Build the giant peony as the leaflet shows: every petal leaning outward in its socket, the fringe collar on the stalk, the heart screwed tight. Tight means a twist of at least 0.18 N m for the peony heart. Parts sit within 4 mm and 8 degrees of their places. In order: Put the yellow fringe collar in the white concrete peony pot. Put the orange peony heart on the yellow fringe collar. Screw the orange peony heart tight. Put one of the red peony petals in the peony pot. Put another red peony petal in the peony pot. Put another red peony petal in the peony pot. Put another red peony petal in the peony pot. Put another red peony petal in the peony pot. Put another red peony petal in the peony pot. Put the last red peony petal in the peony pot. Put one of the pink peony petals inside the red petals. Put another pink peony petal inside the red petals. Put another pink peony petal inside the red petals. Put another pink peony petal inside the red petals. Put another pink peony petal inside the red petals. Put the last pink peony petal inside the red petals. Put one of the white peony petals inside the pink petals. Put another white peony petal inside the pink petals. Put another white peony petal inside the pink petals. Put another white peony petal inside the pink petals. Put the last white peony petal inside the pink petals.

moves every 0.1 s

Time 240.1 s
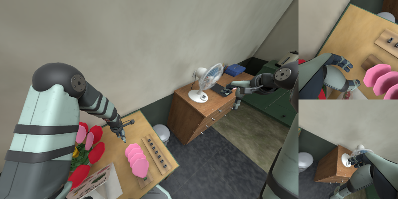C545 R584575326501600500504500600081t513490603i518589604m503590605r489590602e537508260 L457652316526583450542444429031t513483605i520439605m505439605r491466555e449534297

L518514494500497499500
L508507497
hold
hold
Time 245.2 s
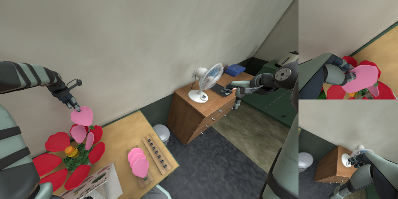C545 R584575326501600500504500600081t513490603i518589604m503590605r489590602e538508260 L395606336540584462563445445000t513465604i520456605m505455604r491464547e422520279

L436506487500492500500
L438512482500493500500
L440518477501493501500
L445521475501492501500
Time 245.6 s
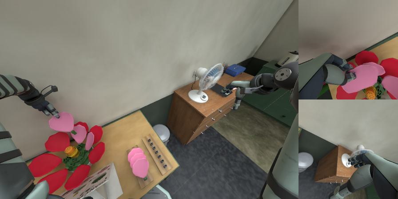C545 R584575326501600500503500600081t513490603i518589604m503590605r489590602e538508260 L368613328544584467568445452000t513465604i520456605m505455604r491464547e408527278

L451524473500493501500
L459526474500495501500
L472531479500496501500
L485533486
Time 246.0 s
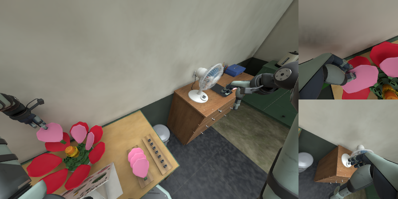C545 R584575327501600500504500600081t513490603i518589604m503590605r489590602e539508260 L352626319546584470572445457000t513465604i520456605m505455604r491464547e397537277

L495528492501499500500
L501522496
L503512497
hold
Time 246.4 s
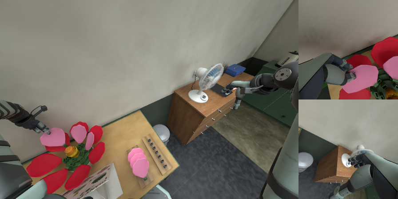C545 R585575327501600500504500600081t513490603i518589604m503590605r489590602e538508260 L351634317546584471572445457000t513465604i520456605m505455604r491464547e394542277

hold
hold
hold
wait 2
L502498499
